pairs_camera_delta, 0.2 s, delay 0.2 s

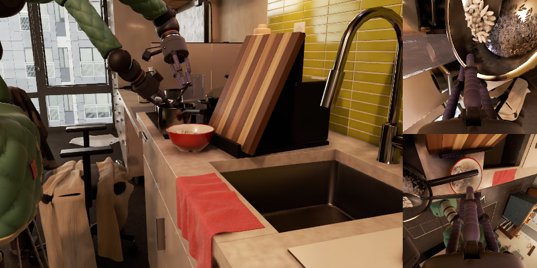R -51 -157 1048, 29 93 -24, 70 -38 -60, 19. L -119 -102 1248, 61 56 55, -11 76 -65, 14. Camera 1205, 0 -97 -24

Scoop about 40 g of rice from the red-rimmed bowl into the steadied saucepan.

R: position x=-2 y=-34 z=+22 rotation rx=-16.1 ry=-2.7 rz=-12.7 grip=-19 | L: position x=+1 y=+1 z=+1 rotation rx=+1.0 ry=-0.5 rz=+0.3 grip=-7
